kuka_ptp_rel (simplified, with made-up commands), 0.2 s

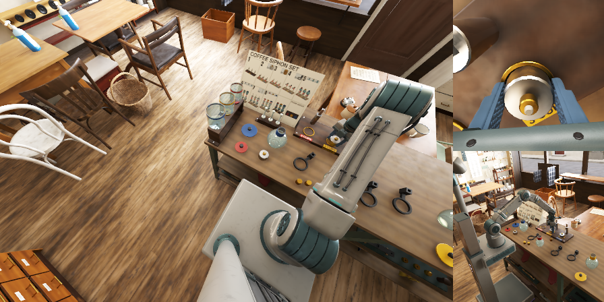R joints 2 58 -13 80 16 43 9, 656 -106 799, 0 -1 -100, -49 -87 0, 51. Torso joints 530. Base. Camera -22 183 1521, 39 23 -89, 52 -86 0

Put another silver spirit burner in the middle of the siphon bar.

GRIP(65.8)
